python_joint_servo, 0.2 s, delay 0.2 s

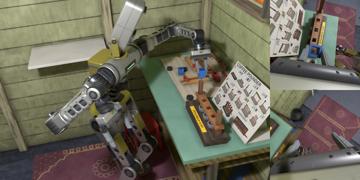R joints 146 98 -103 112 -88 108 -165, 336 -471 362, 42 0 -91, 0 -100 0, 110. L joints 97 75 -82 114 -75 73 -13, 434 254 279, 30 -40 -86, -80 -60 0, 37. Torso joints 404. Base. Camera 854 -1163 1162, -44 70 -57, 87 49 -7
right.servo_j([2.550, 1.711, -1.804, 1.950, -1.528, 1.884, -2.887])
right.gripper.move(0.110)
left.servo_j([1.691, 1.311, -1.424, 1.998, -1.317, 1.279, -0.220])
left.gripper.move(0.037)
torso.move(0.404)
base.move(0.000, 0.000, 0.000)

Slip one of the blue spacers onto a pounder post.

left.servo_j([1.645, 1.324, -1.445, 2.020, -1.358, 1.229, -0.227])
left.gripper.move(0.000)
